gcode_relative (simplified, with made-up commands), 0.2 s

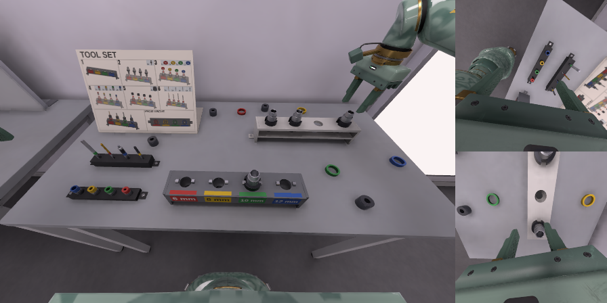R 594 -400 1037, 0 1 -100, 97 23 0, 52. L 312 401 1113, 0 1 -100, 98 19 0, 110. Base. Head 0 50. Camera 170 0 1304, 64 0 -76, 0 -100 0

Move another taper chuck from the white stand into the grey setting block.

T1 G91 G1 X14.9 Y-21.4 Z-7.5
